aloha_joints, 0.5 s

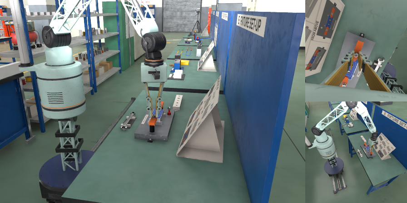R joints 131 50 95 0 35 -132, -516 -629 114, 0 0 -100, -2 100 0, 16. Torso joints 220. Base. Camera -1640 -615 586, 94 -1 -35, -1 -100 0
[2.284, 0.872, 1.660, -0.005, 0.609, -2.300, 0.09, 0.220, 0.000, 0.000, 0.000]

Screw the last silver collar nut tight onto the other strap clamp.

[2.284, 0.872, 1.658, -0.006, 0.611, -1.805, 0.05, 0.220, 0.000, 0.000, 0.000]
